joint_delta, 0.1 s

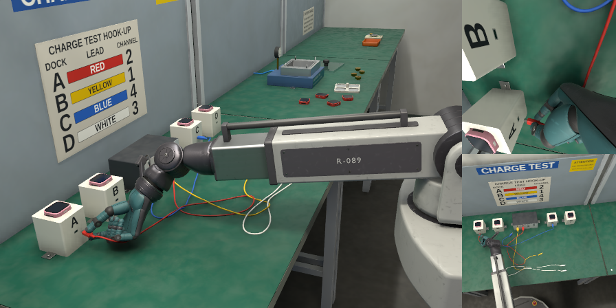R joints 4 83 95 40 -50 126, 780 59 49, 82 56 -8, -10 1 -100, 0, tips 15 43 122, 16 61 122, 7 33 72, -8 29 65, -17 31 57. Torso joints 568. Base. Camera 337 857 590, 15 -90 -40, -99 -15 -3

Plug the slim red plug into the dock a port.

R501497502505502496500t501508497i501491498m501499499r500500499l501500500 B500500500
